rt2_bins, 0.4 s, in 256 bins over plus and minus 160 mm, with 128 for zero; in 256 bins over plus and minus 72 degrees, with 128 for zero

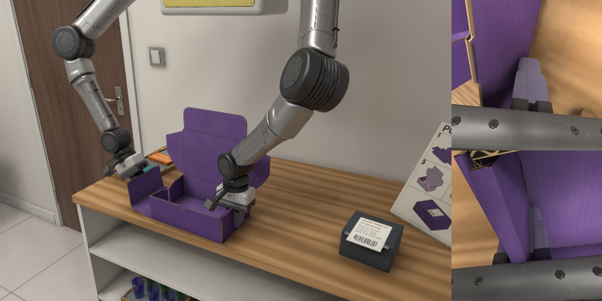R -139 -110 30, 0 0 -100, 2 100 0, 9. L -130 234 42, -1 -57 -82, 2 82 -57, 0. Base. Camera -866 -491 581, 80 46 -38, 49 -87 -1

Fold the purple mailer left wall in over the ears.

0 128 128 128 128 128 128 255 128 113 151 134 128 128 217 128 128 128
